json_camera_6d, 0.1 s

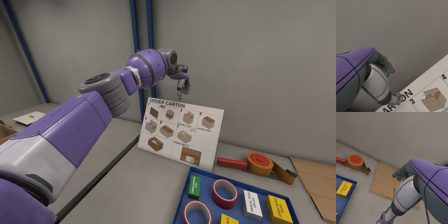R 439 89 166, 0 90 44, 57 -36 74, 96, tips 15 -12 123, 21 106 124, 4 106 125, -13 107 122. L 79 -91 680, 8 84 53, -55 48 -68, 50, tips 15 -14 124, 21 -80 126, 4 -79 126, -12 -80 122. Base. Head 35 26. Camera 528, 0 -90 -44
{"right": {"position": [0.439, 0.089, 0.166], "rotation": [-0.822, -0.250, 0.512, 0.570, -0.358, 0.739], "gripper": 0.096, "thumb": [0.015, -0.012, 0.123], "index": [0.021, 0.106, 0.124], "middle": [0.004, 0.106, 0.125], "ring": [-0.013, 0.107, 0.122]}, "left": {"position": [0.079, -0.091, 0.680], "rotation": [0.832, 0.239, -0.502, -0.550, 0.484, -0.681], "gripper": 0.050, "thumb": [0.015, -0.014, 0.124], "index": [0.021, -0.080, 0.126], "middle": [0.004, -0.079, 0.126], "ring": [-0.012, -0.080, 0.122]}, "base": [0.000, 0.000, 0.000], "head": [0.606, 0.452]}

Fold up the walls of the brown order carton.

{"right": {"position": [0.440, 0.089, 0.166], "rotation": [-0.822, -0.251, 0.512, 0.570, -0.358, 0.739], "gripper": 0.096, "thumb": [0.015, -0.012, 0.123], "index": [0.021, 0.106, 0.124], "middle": [0.004, 0.106, 0.125], "ring": [-0.013, 0.107, 0.122]}, "left": {"position": [0.079, -0.091, 0.680], "rotation": [0.832, 0.239, -0.501, -0.549, 0.484, -0.681], "gripper": 0.050, "thumb": [0.015, -0.014, 0.124], "index": [0.021, -0.080, 0.125], "middle": [0.004, -0.080, 0.126], "ring": [-0.012, -0.081, 0.122]}, "base": [0.001, -0.005, 0.002], "head": [0.604, 0.452]}
